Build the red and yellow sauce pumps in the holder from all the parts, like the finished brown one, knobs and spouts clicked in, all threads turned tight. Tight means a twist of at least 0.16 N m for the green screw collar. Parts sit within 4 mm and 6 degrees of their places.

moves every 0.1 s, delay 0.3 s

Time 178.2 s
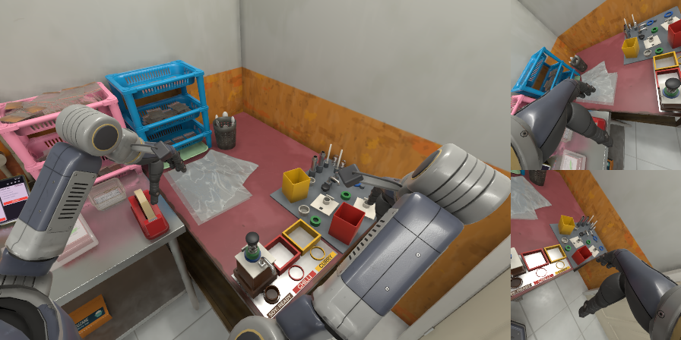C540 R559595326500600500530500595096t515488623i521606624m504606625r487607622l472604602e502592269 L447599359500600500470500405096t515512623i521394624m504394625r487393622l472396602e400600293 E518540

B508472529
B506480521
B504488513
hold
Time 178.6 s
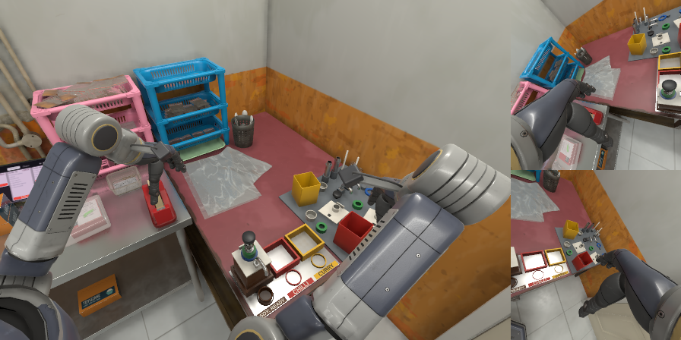C540 R559595326500600500530500595096t515488623i521606624m504606625r487607622l472604602e504592269 L447599359500600500470500405096t515512623i521394624m504394625r487393622l472396602e401600291 E518540

B501495505
B504489511
B508481519
B512474526
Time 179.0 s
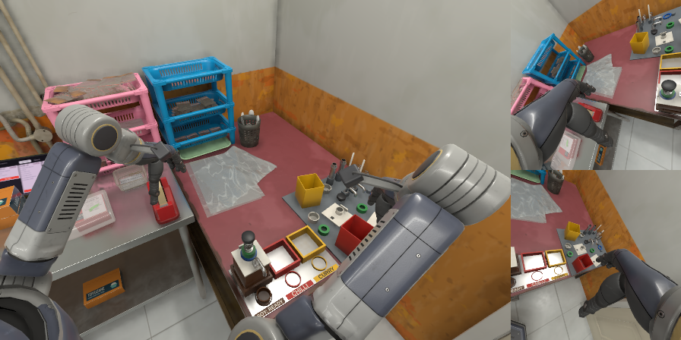C540 R559595326500600500530500595096t515488623i521606624m504606625r487607622l472604602e504592269 L447599359500600500470500405096t515512623i521394624m504394625r487393622l472396602e401600291 E518540

B515466533
B518460540
B521455546
B524451551
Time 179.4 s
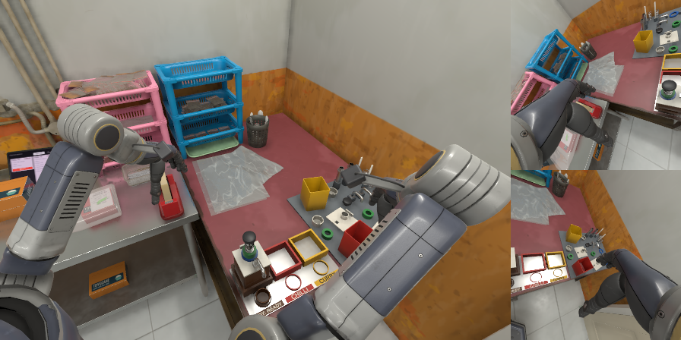C540 R560595326501600500530500595096t515488623i521606624m504606625r487607622l472604602e505592270 L448599359500600500470500405096t515512623i521394624m504394625r487393622l472396602e402600293 E518540

B526447555
B527443558
B528441561
B529439563
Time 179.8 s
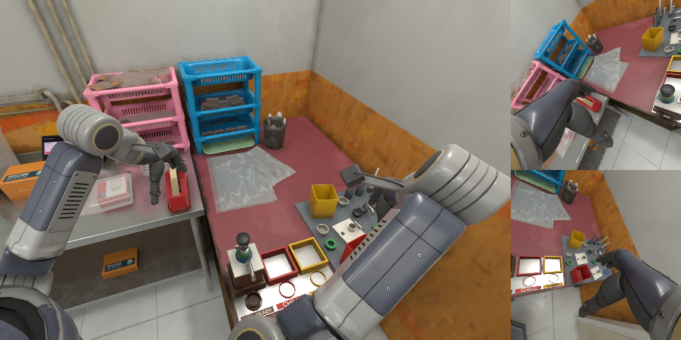C540 R560595326500600500530500595096t515488623i521606624m504606625r487607622l472604602e503592269 L448599359500600500470500405096t515512623i521394624m504394625r487393622l472396602e401600293 E518540

B530438563
B530438563
B530440562
B529442561
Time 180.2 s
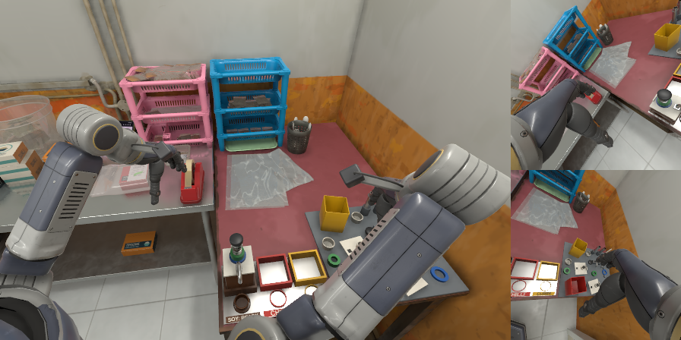C540 R559595326500600500530500595096t515488623i521606624m504606625r487607622l472604602e502592269 L448599359500600500470500405096t515512623i521394624m504394625r487393622l472396602e400600294 E518540

B527444558
B525447554
B522452549
B520457544
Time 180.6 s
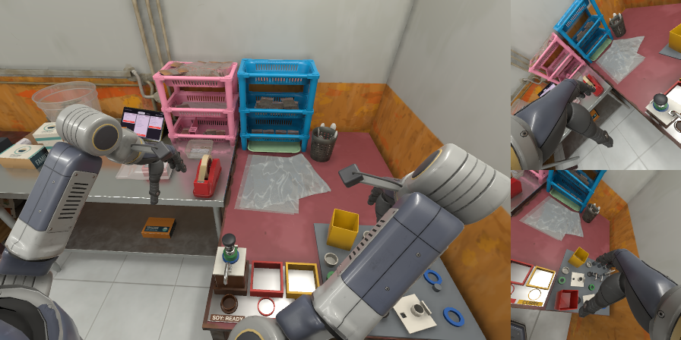C540 R559595326500600500530500595096t515488623i521606624m504606625r487607622l472604602e502592269 L447599359500600500470500405096t515512623i521394624m504394625r487393622l472396602e400600293 E518540

B517463538
B514469531
B511476524
B507483518
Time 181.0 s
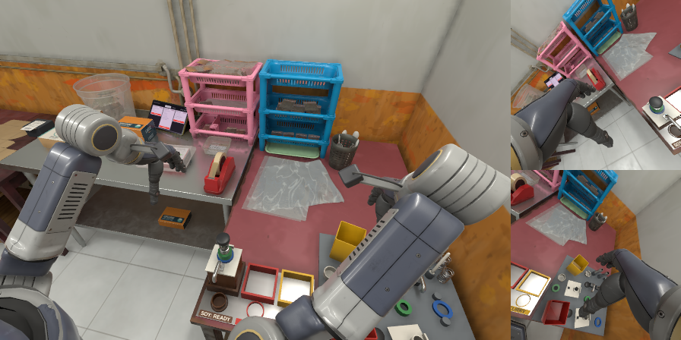C540 R559595326500600500530500595096t515488623i521606624m504606625r487607622l472604602e502592269 L447599359500600500470500405096t515512623i521394624m504394625r487393622l472396602e400600292 E518540

B504491510
hold
hold
hold
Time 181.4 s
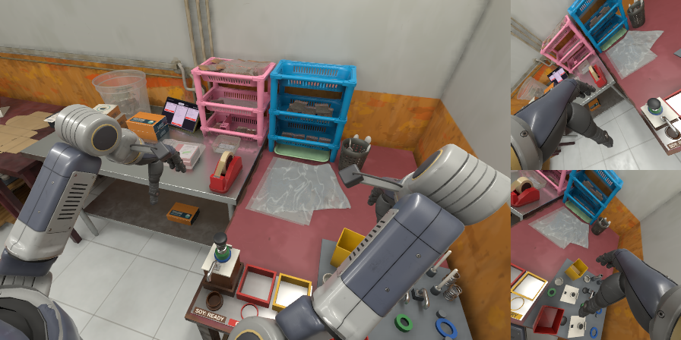C540 R559595326500600499530500595096t515488623i521606624m504606625r487607622l472604602e503592269 L447599359500600500470500405096t515512623i521394624m504394625r487393622l472396602e401600291 E518540

hold
hold
hold
hold
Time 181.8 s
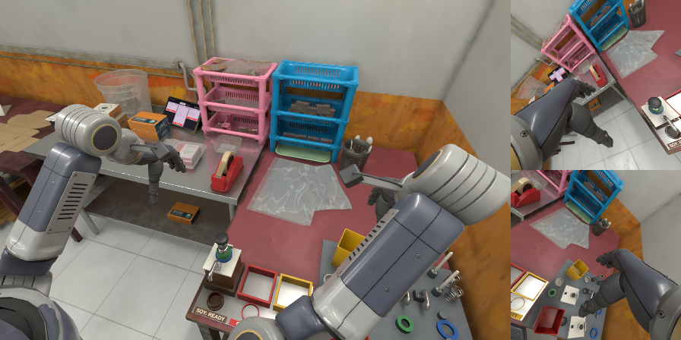C540 R559595326501600500530500595096t515488623i521606624m504606625r487607622l472604602e505592269 L447599359500600500470500405096t515512623i521394624m504394625r487393622l472396602e403600291 E518540

hold
hold
E495503
E474516
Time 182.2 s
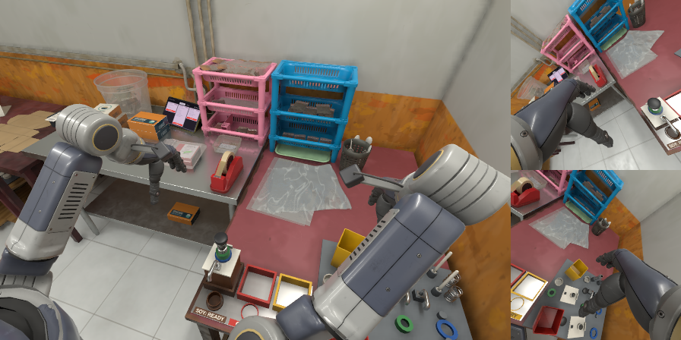C540 R559595326500600500530500595096t515488623i521606624m504606625r487607622l472604602e505592269 L447599359500600500470500405096t515512623i521394624m504394625r487393622l472396602e402600291 E518540

E443536
E411555
E391568
E388570
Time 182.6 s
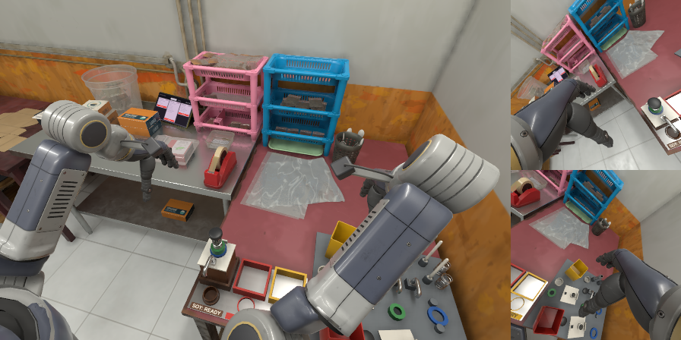C542 R553594330500600500524500597096t515488623i521606624m504606625r487607622l472604602e502591270 L439598356500600500476500403096t515512623i521394624m504394625r487393622l472396602e398599285 E514542

E404560
E435540
hold
hold
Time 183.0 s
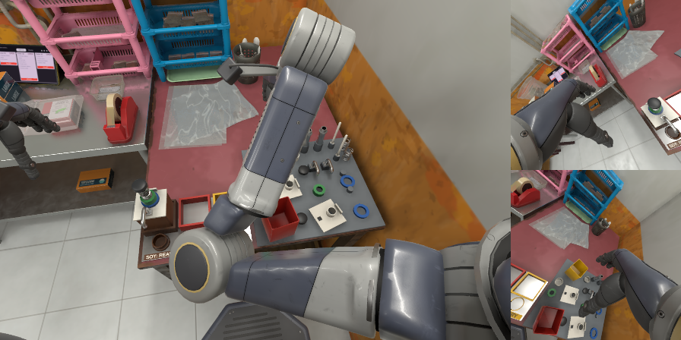C558 R503588348501600500479500598096t515488623i521606624m504606625r487607622l472604602e483586271 L389593321500600500521500402096t515512623i521394624m504394625r487393622l472396602e383593239 E488558

hold
hold
hold
hold
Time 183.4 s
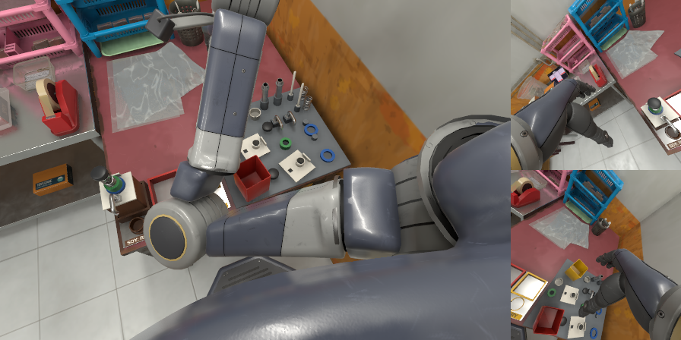C564 R483587349501600500463500593096t515488623i521606624m504606625r487607622l472604602e477584270 L376591303500600500537500407096t515512623i521394624m504394625r487393622l472396602e384592222 E479564

hold
R502499500
R503498502501500500500
R503495506503500501500e502502507
R504492510504500501500e503503512
R506489513505500501500e504504516
R508487516507500502500e507507520
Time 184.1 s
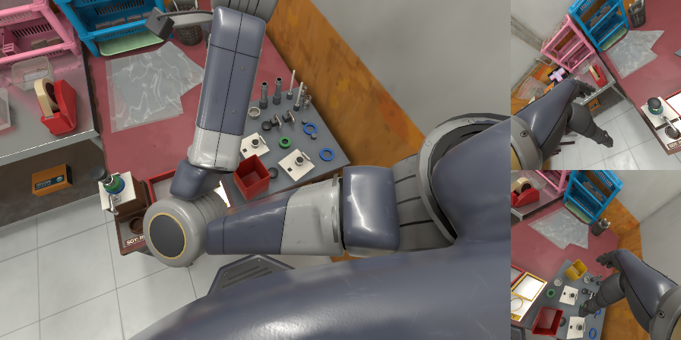C564 R483586350500600501463499593096t515488623i521606624m504606625r487607622l472604602e477584271 L376591303500600500537500407096t515512623i521394624m504394625r487393622l472396602e384592222 E478564

R509485518508500502500e509509523
R510483520509499501500e511509526
R511482521510499500500e514509528
R512482522510498499500e517510530
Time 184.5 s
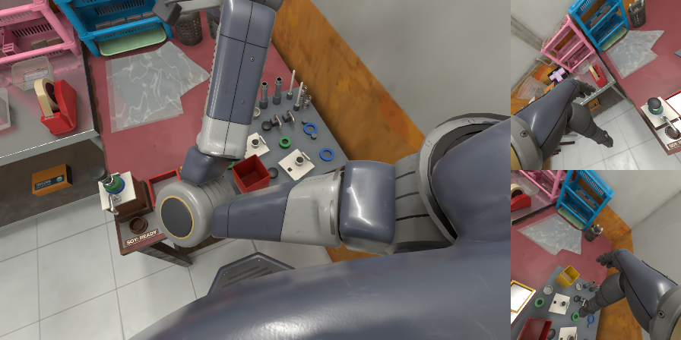C564 R485581357498599510463490592096t515488623i521606624m504606625r487607622l472604602e479586277 L376591303500600500537500407096t515512623i521394624m504394625r487393622l472396602e384592222 E478564

R513482522510497498500e521511532
R515484522510497498500e525512532
R516487520509497497500e529513531
R516490518508496495500e532513530
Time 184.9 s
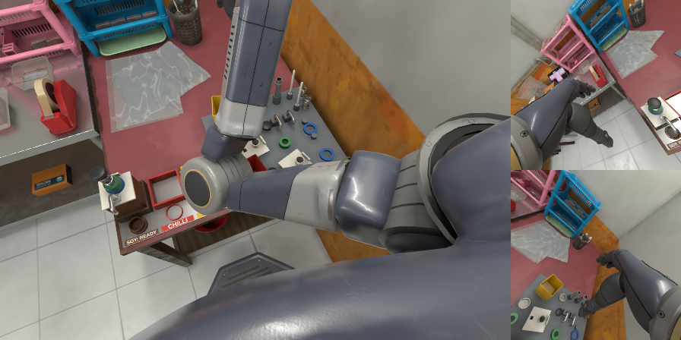C564 R490573367499597525460477589096t515488623i521606624m504606625r487607622l472604602e485590290 L376591303500600500537500407096t515512623i521394624m504394625r487393622l472396602e384592222 E478564

R516494517507495494500e536513528
R516499516506494494500e539513525
R516506513504494493500e542513521
R517511511501493492500e544513517
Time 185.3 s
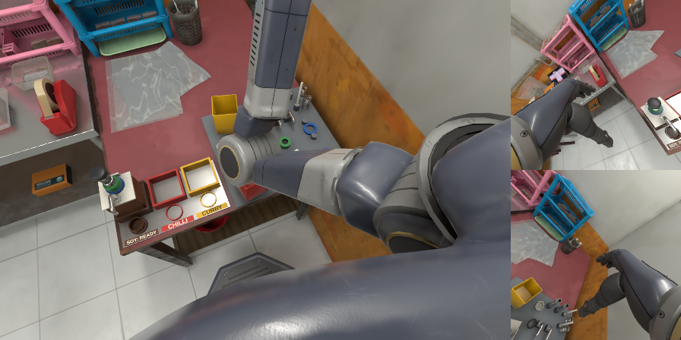C564 R496567377504593537453469583096t515488623i521606624m504606625r487607622l472604602e497595304 L376591303500600500537500407096t515512623i521394624m504394625r487393622l472396602e384592221 E478564

R519517509499493493500e544511513
R520523506497493493500e545512509
R521528503495493493500e545512504
R523534501493493494500e543512499
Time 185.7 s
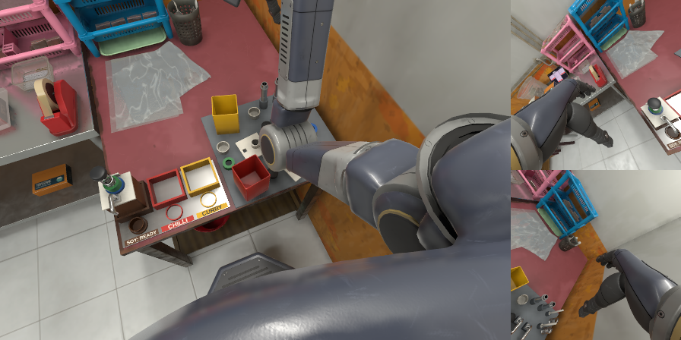C564 R503571383511590542442472576096t515488623i521606624m504606625r487607622l472604602e516601314 L376591303500600500537500407096t515512623i521394624m504394625r487393622l472396602e384592221 E478564

R526539499491493496500e541513493
R527541496490494498500e538512489
R526540492489495499500e534511486
R524539489489495501500e530510484
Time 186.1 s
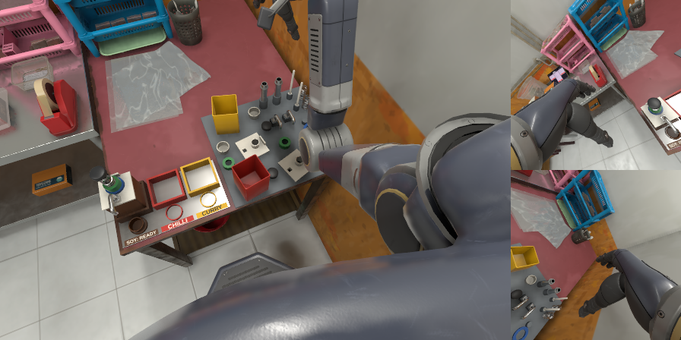C564 R512585384517592535431485571096t515488623i521606624m504606625r487607622l472604602e536606316 L376591303500600500537500407096t515512623i521394624m504394625r487393622l472396602e384592221 E478564

R521536487490495503500e527510482
R518532486490496504500e523509482
R516529485491496504500e519507483
R513525485492497504500e516506484
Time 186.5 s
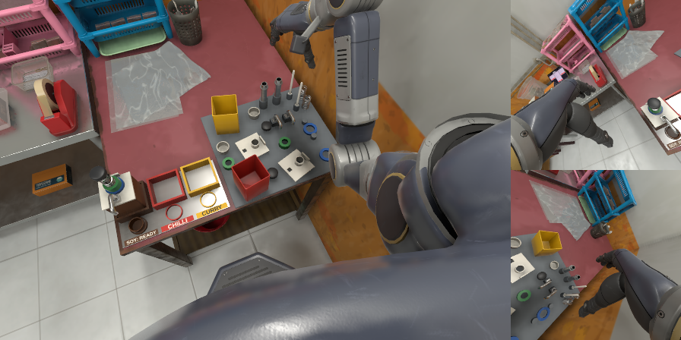C564 R524605379514597519425498566096t515488623i521606624m504606625r487607622l472604602e554613307 L376591303500600500537500407096t515512623i521394624m504394625r487393622l472396602e384592221 E478564

R510521485493498505500e512505485
R508518487494498505500e510505487
R507514489495498504500e508503489
R505510490496499504500e505502492
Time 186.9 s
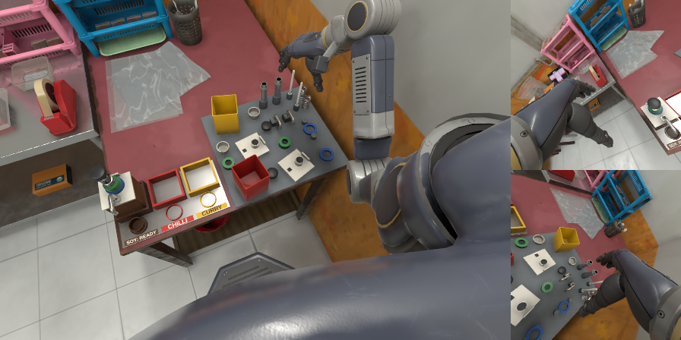C564 R529617373507600507422501562096t515488623i521606624m504606625r487607622l472604602e561616299 L376591303500600500537500407096t515512623i521394624m504394625r487393622l472396602e383592221 E478564

R503507492497500503500e504502494
R503505495498500502500
hold
R501500499
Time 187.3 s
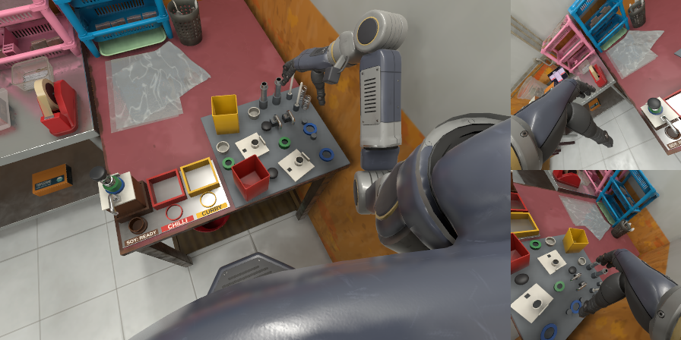C564 R531622369501600501421500561096t515488623i521606624m504606625r487607622l472604602e564617295 L376591303500600500537500407096t515512623i521394624m504394625r487393622l472396602e383592221 E478564

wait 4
R501499498
hold
hold
R501499499
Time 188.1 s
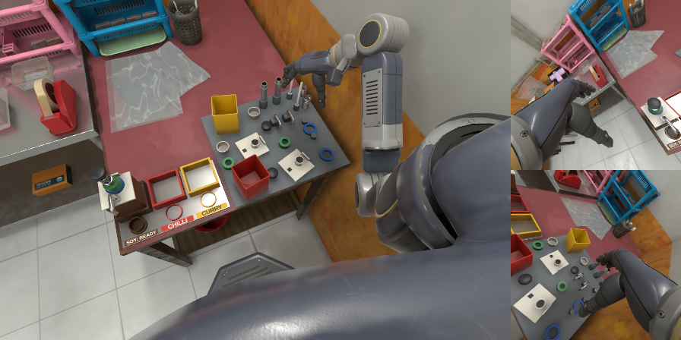C564 R532623368500600500421500561096t515488623i521606624m504606625r487607622l472604602e564618294 L376591303500600500537500407096t515512623i521394624m504394625r487393622l472396602e383592221 E478564

hold
L501501498
L502508494502502498500
L503516488505504495500
L503524482507506493500
L504531479508507491500
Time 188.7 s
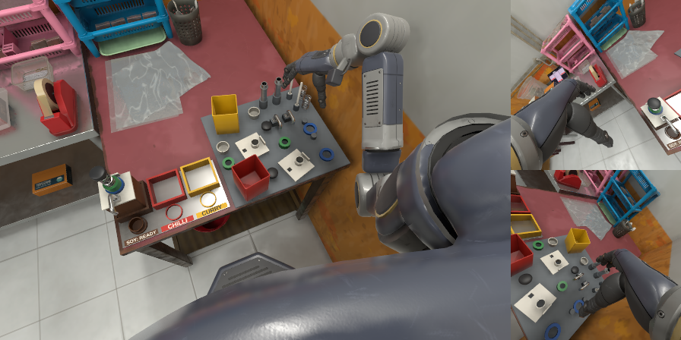C564 R532623368500600500421500561096t515488623i521606624m504606625r487607622l472604602e564618294 L376591302501600500537500407096t515512623i521394624m504394625r487393622l472396602e385594220 E478564

L505536476509508489500
L505539474509509488500
L505541474510509487500e546527488
L505541474509509487500
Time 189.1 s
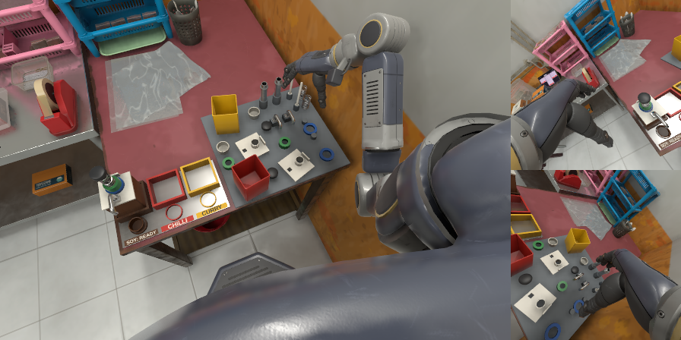C564 R532623368500600500421500561096t515488623i521606624m504606625r487607622l472604602e564618294 L377602296511599509530505405096t515512623i521394624m504394625r487393622l472396602e396605213 E478564

L505540474508509487500e534516503
L505540474508509488500e527513509
L505536477507508489500
L504530481505507490500
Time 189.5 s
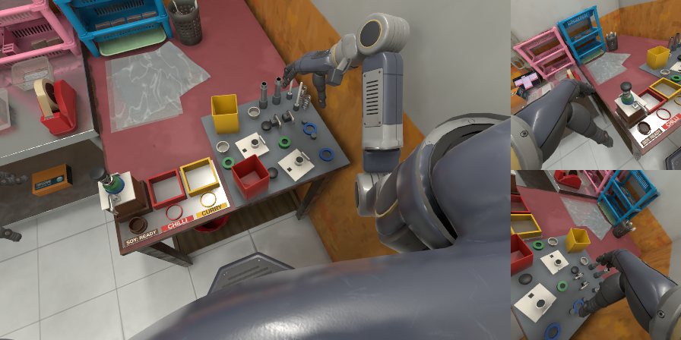C564 R532623368500600500421500561096t515488623i521606624m504606625r487607622l472604602e564618294 L380620286532592521518515403096t515512623i521394624m504394625r487393622l472396602e416618208 E478564

L502522486504505493500
L502515490502504495500
L502508494501502497500
hold
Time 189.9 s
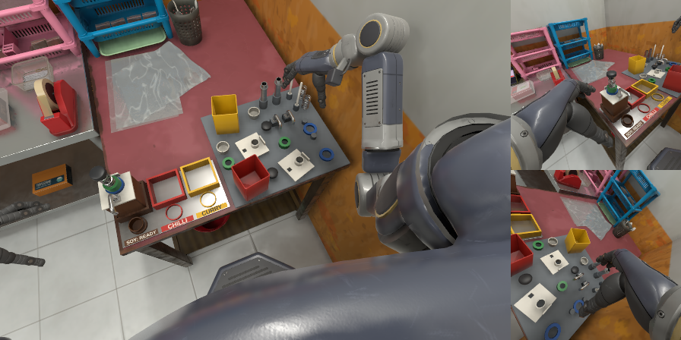C564 R532623368500600500421500561096t515488623i521606624m504606625r487607622l472604602e564618294 L383635276550582526510524403096t515512623i521394624m504394625r487393622l472396602e425622210 E478564

L501500499
hold
L500500499
hold
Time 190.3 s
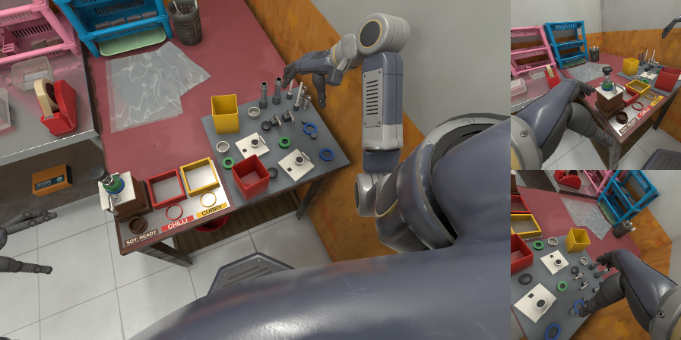C564 R532623368500600500421500561096t515488623i521606624m504606625r487607622l472604602e564618294 L384640274555579526508526404096t515512623i521394624m504394625r487393622l472396602e425622210 E478564

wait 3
L501499499
L501499498
L501499498
L501499499
hold
hold
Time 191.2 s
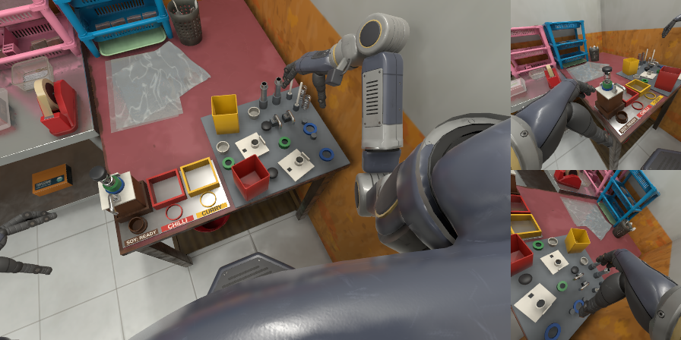C564 R532623368500600500421500561096t515488623i521606624m504606625r487607622l472604602e564618294 L384640273555579526508526404096t515512623i521394624m504394625r487393622l472396602e425622210 E478564

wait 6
Ri501500500r500494501l500499500
Ri502500500m501500500r500467498l502482507
Rm502500500r502438474l505451500
Ri502500500r502444453l507437475
Rr503467451l505454453
Rr502492471l503482460
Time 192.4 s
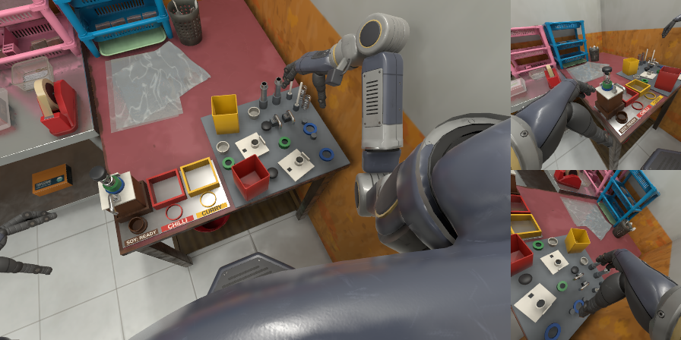C564 R532623368500600500421500561096t515488623i522605624m504606625r487586622l473595606e564618294 L384640273555579526508526404096t515512623i521394624m504394625r487393622l472396602e425622210 E478564

Rl500499479
Rl501500496
R497501499500499500500t500507501i500490501m500492500r500501496l501501496
R491505498500496500500t500512501i500485501m500488500
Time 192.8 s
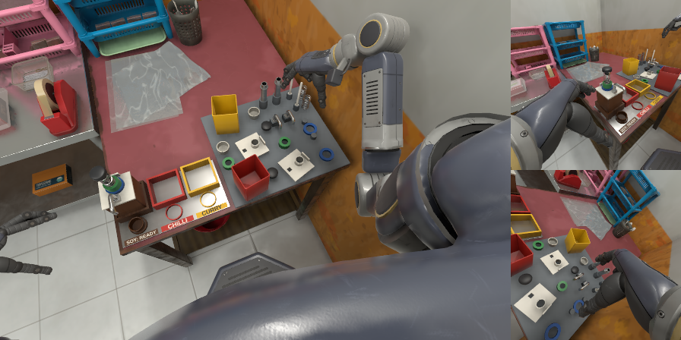C564 R532623368500600500421500561096t515488623i524605624m506606625r490540572l478538567e564618294 L384640273555579526508526404096t515512623i521394624m504394625r487393622l472396602e425622210 E478564

R483509497500493500500t500512501i500486500m500488500l500501498
R474512496500490500500t500513500i500490500m500488500
R467516495500488500500t500506500i500495500m500495500
R462519494500486500500t500506500m500495500
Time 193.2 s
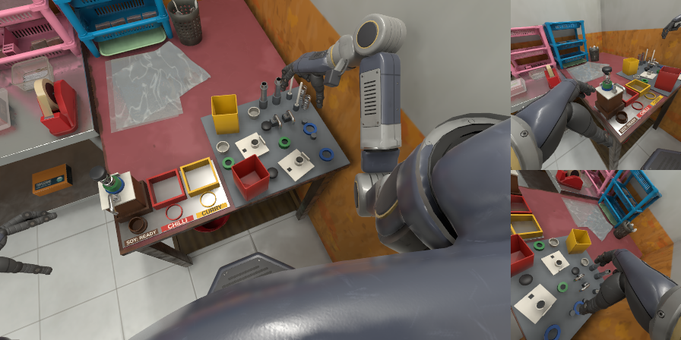C564 R530624368500600500419500559089t515494624i524596626m506600625r490540567l479539560e563618294 L384640273555579526508526404096t515512623i521394624m504394625r487393622l472396602e425622210 E478564

R459521494500485501500t500504500i500498500m500499500r500500499
R458521494500484501500t500509500i500496500m500496500r500500498l500500499
R459521494500484500500t500502500i500499500m500499500r500500499l501500500
R459521494501484500500t500499500i500501500m501498500l501500500
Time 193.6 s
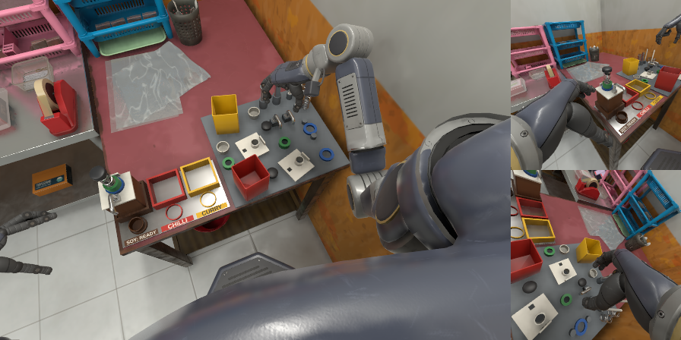C564 R516631366501600500410501543068t515505624i524587625m506590625r490540567l479539560e560619295 L384640273555579526508526404096t515512623i521394624m504394625r487393622l472396602e425622210 E478564

R459521494501484501500t500496500r500500501l500500501
R458520494500485501500
R460519495500485501500
R464518495501486501500e488490518
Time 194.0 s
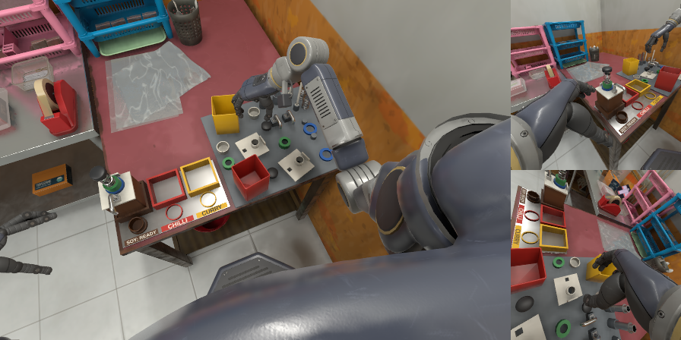C564 R497641364501600500402501519061t515510624i524585625m506587625r490540565l479539559e556618299 L384640273555579526508526404096t515512623i521394624m504394625r487393622l472396602e425622210 E478564

R470515495501489501500
R478511496500492501500
R486507497500495501500
R494502499
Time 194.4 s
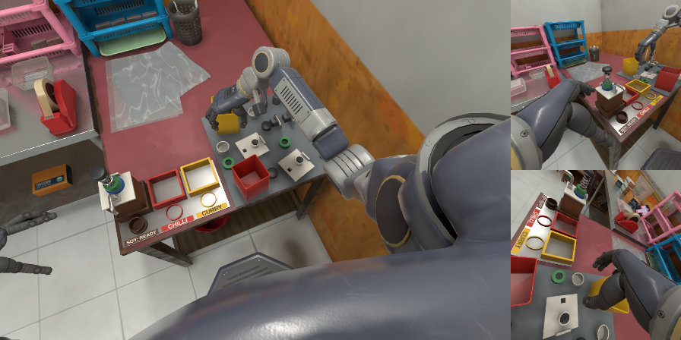C564 R478650361501600500400501496064t515507624i524586625m507587625r490540566l479539560e550614307 L384640273555579526508526404096t515512623i521394624m504394625r487393622l472396602e425622210 E478564

R499500500500499500500
hold
hold
hold
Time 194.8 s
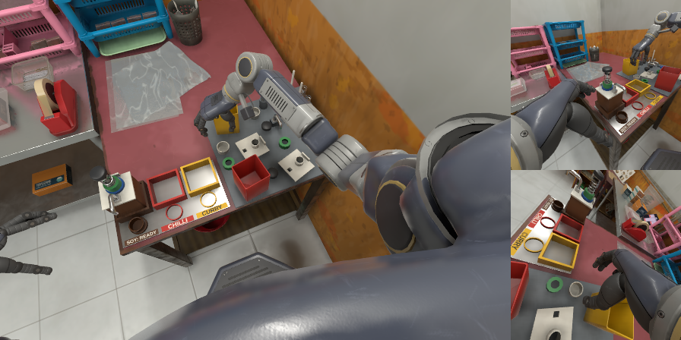C564 R471654360500600500401500487064t515507624i524586625m507587625r490540566l479539560e547612310 L384640273555579526508526404096t515512623i521394624m504394625r487393622l472396602e426622210 E478564

R502517499
R502535500
R502540500501500501500
R502536501
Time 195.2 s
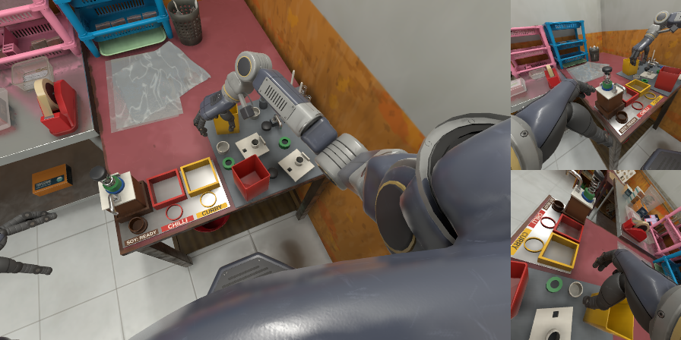C564 R471655361500600500401500486064t515507624i524586625m507587625r490540566l479539560e546612310 L384640273555579526508526404096t515512623i521394624m504394625r487393622l472396602e425622210 E478564

R502522500
R501507499
R501500499
hold
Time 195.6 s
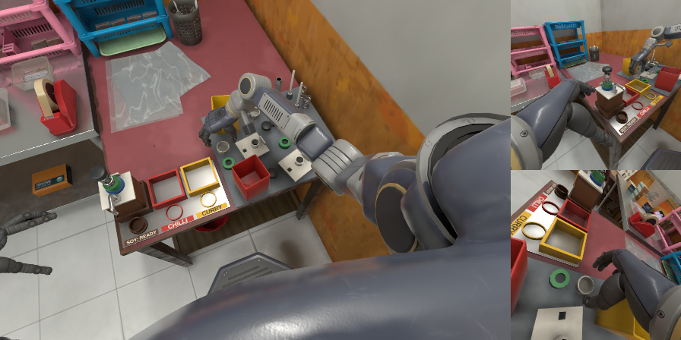C564 R472671361500600500401500486064t515507624i524586625m507587625r490540566l479539560e544613308 L384640273555579526508526404096t515512623i521394624m504394625r487393622l472396602e425622210 E478564

hold
hold
R501506500t500505500i500495500m500495500
R501513500500500499500
R500513499t500505500i500495500m500495500
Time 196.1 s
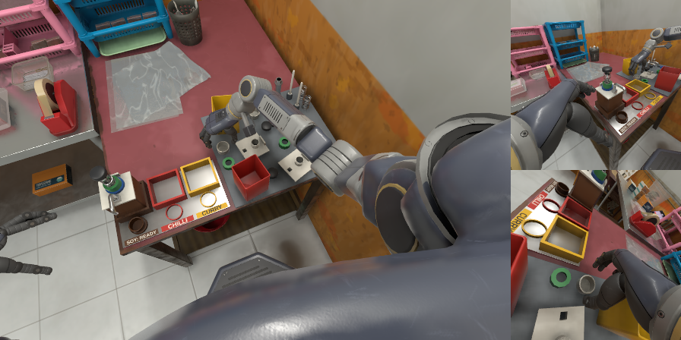C564 R472672361500600500401500486064t515507624i524586625m507587625r490540566l479539560e544614307 L384640273555579526508526404096t515512623i521394624m504394625r487393622l472396602e425622210 E478564

R500511499t500505500i500495500m500495500
R501508500t500504500i500495500m500495500
R501504499t500504500i500495500m500495500
R501501499t500504500i500495500m500495500
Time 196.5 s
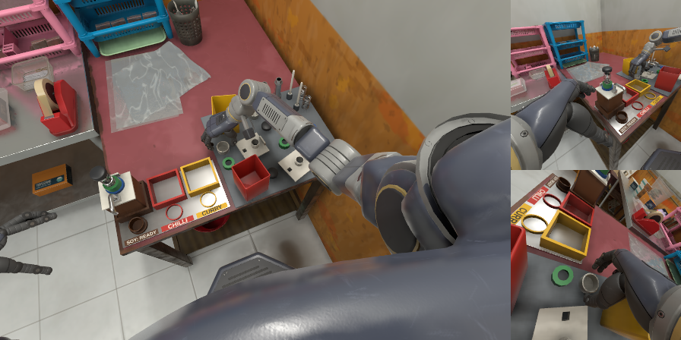C564 R471677361501600500401501486054t515512624i524581625m507581625r490540566l479539560e542613308 L384640273555579526508526404096t515512623i521394624m504394625r487393622l472396602e425622210 E478564

Rt500504500i500495500m500495500
Rt500504500i500495500m500495500
Rt500504500i500495500m500495500
Rt500499500i500499500m500495500
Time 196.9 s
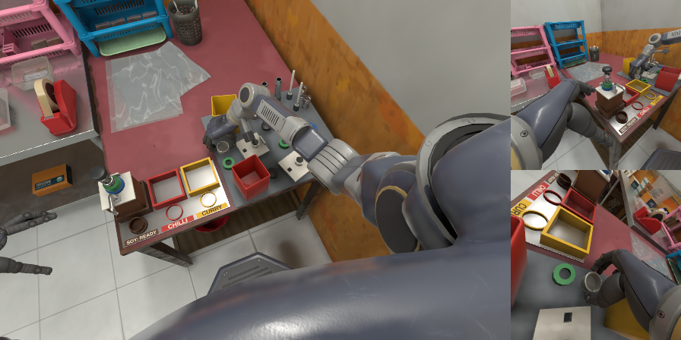C564 R471679361501600500401501486043t515517624i524575625m507575625r490540566l479539560e542613308 L384640273555579526508526404096t515512623i521394624m504394625r487393622l472396602e425622210 E478564

Rt500503499i500498499m500499499l500500499
Rt500508499i499497499m500498499r500500498l500500498
Rt501514498i499495499m499497498r500500497l501500497
Rm499495498
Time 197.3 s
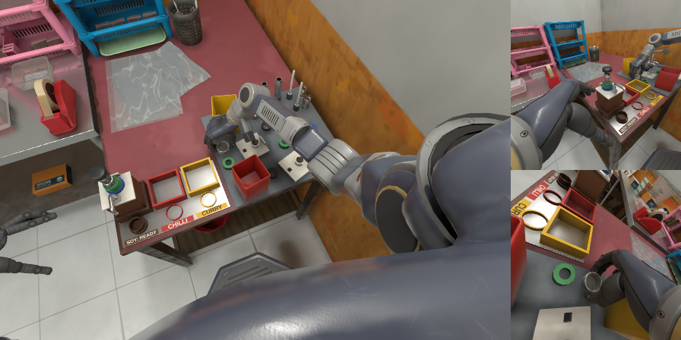C564 R471679361501600500401501486039t515517625i524572626m507571626r490540566l479539560e542613308 L384640273555579526508526404096t515512623i521394624m504394625r487393622l472396602e425622210 E478564

R501498499i500493499m500494498r500500497l501501497
R501493499r500500497
R501486498l500500498
R498477494i499494499r500500497l500500498
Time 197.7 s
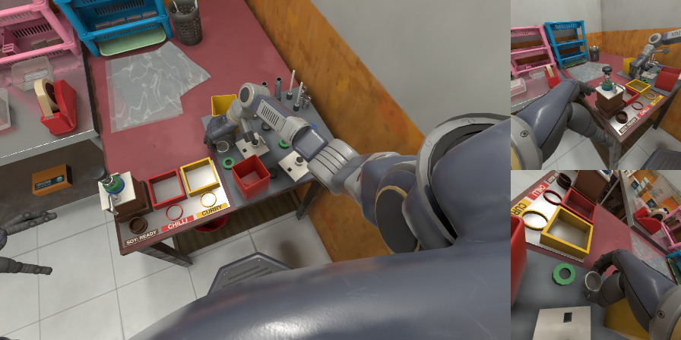C564 R471679361501600500401501486037t515519624i524572625m506571625r490540563l479539557e542613308 L384640273555579526508526404096t515512623i521394624m504394625r487393622l472396602e425622210 E478564

R494471489500499500500
R488471479500497500500r500500497l500501498
R482474469499495500500
R478483462499495500500r500501498l500501498e499504493
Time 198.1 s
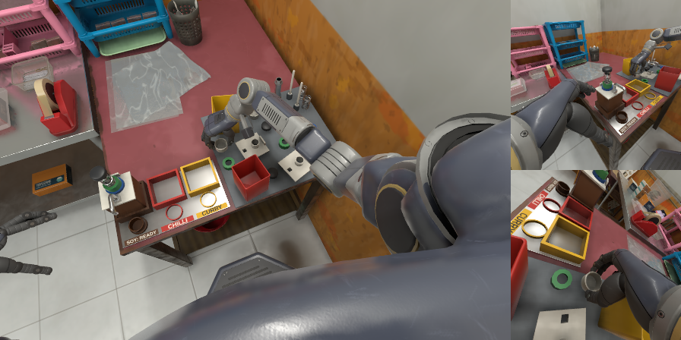C564 R470670359500600501401500486036t515519624i524571625m507571625r491540560l479540554e544614306 L384640273555579526508526404096t515512623i521394624m504394625r487393622l472396602e425622210 E478564

R476492459500495500500
R475498457500494500500
R475499457500494500500r499501499l500501499
R475499457500494500500
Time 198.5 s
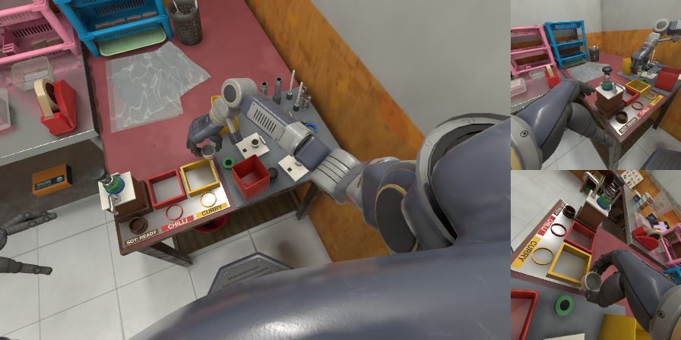C564 R462662345500600500402501480036t515519624i524571625m507571625r491541558l479541552e544616304 L384640273555579526508526404096t515512623i521394624m504394625r487393622l472396602e425622210 E478564

R475499457499494501500
R475500457499495501500m499495499r500501499
R476501458500495500500
R479504463500495500500
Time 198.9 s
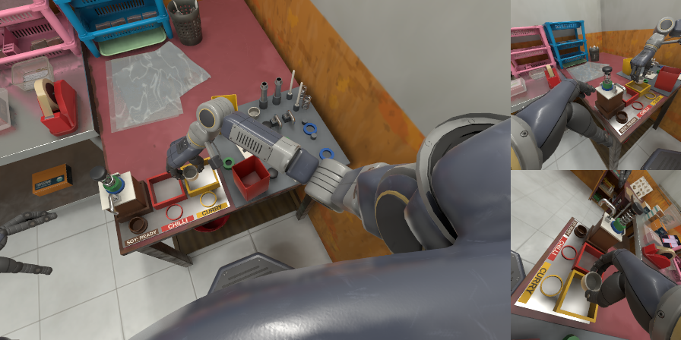C564 R450662326501600500404501471036t515519624i524571625m507571625r490542557l478542551e541618300 L384640273555579526508526404096t515512623i521394624m504394625r487393622l472396602e425622210 E478564

R483509470500496501500
R489517480500497501500
R495525489
R499525495
